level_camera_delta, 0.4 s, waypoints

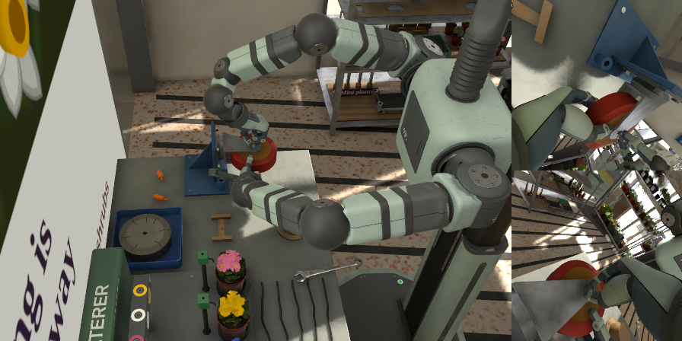R 10 959 1026, -1 100 1, 94 1 35, 2, tips 12 29 104, 13 49 105, 5 37 54, -8 35 48. L 2 998 986, 12 -4 99, -2 -100 -4, 29, tips 12 -19 104, 20 -60 105, 6 -61 105, -8 -36 47. Base. Camera 1082, 1 72 69, 100 -2 0

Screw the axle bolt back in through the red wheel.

R501501501499593501498t503514495i502487496m500500499r500501500 L500499501501500500485t504466486i498521493m498517494r500501501 B500500500
